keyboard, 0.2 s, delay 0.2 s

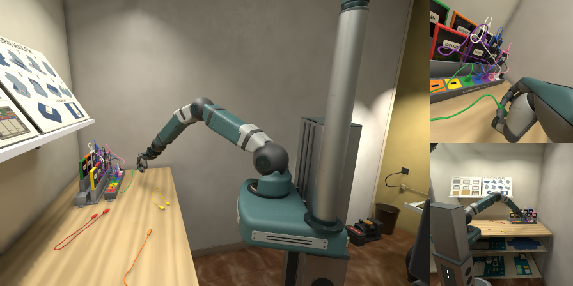R -411 414 1132, -23 97 3, -64 -17 75, 0, tips 18 36 105, 18 57 108, 6 44 63. Base. Camera 501, 1 20 98, 100 -3 0

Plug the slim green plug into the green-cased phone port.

> a18 r26 s23 k3 e4 j11
